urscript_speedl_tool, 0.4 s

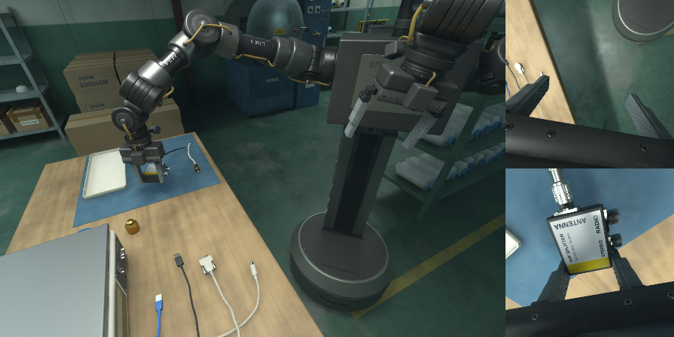R -334 448 597, 0 100 -3, 100 0 2, 55. L 240 219 411, -20 97 10, 97 21 -8, 110. Camera 513, -2 57 82, 100 3 0

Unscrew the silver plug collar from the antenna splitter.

speedl(in_tool([-0.076, 0.125, -0.156, 0.12, -0.09, -0.46]), a=5) # right
rq_move(151) # right
speedl(in_tool([-0.007, -0.002, 0.004, 0.70, 0.43, -0.90]), a=5) # left
rq_move(0) # left
